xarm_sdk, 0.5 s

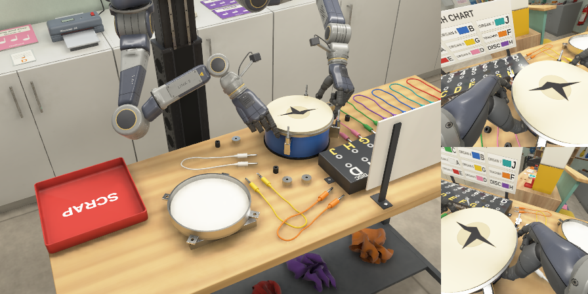R 435 36 86, 5 44 -89, 99 -10 0, 55, tips 13 -1 124, 14 95 125, 6 44 75, -10 41 66, -21 39 59. L 453 238 87, -5 -45 -89, -100 10 0, 55, tips 13 1 124, 14 -95 125, 6 -44 74, -10 -40 66, -21 -39 59. Base. Camera 1361 -613 866, -71 37 -60, 50 86 -6
right.set_servo_cartesian([434.7, 36.1, 86.4, 179.9, -26.5, 84.1])
right.set_gripper_position(489)
right.move_thumb(12.8, -1.0, 124.5)
right.move_index(14.2, 94.6, 125.3)
right.move_middle(6.1, 43.7, 74.7)
right.move_ring(-10.1, 40.6, 65.6)
right.move_little(-21.0, 39.2, 59.3)
left.set_servo_cartesian([453.5, 238.3, 87.4, 179.7, -27.0, -95.4])
left.set_gripper_position(490)
left.move_thumb(13.1, 1.2, 124.2)
left.move_index(13.8, -94.8, 125.3)
left.move_middle(6.0, -43.5, 74.4)
left.move_ring(-10.0, -40.3, 66.3)
left.move_little(-20.9, -39.2, 59.5)
base.move(0.0, 0.0, 0.0)

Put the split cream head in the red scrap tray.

right.set_servo_cartesian([434.8, 38.4, 128.7, 179.8, -26.7, 84.2])
right.set_gripper_position(484)
right.move_thumb(17.3, -0.3, 124.3)
right.move_index(15.1, 93.6, 125.4)
right.move_middle(6.1, 43.7, 74.1)
right.move_ring(-10.3, 40.9, 65.6)
right.move_little(-21.1, 39.3, 59.0)
left.set_servo_cartesian([452.8, 236.1, 129.7, 179.7, -27.2, -95.5])
left.set_gripper_position(479)
left.move_thumb(16.1, 0.2, 124.2)
left.move_index(14.8, -94.5, 125.5)
left.move_middle(5.9, -43.3, 74.1)
left.move_ring(-9.6, -40.4, 65.7)
left.move_little(-21.4, -39.2, 59.5)
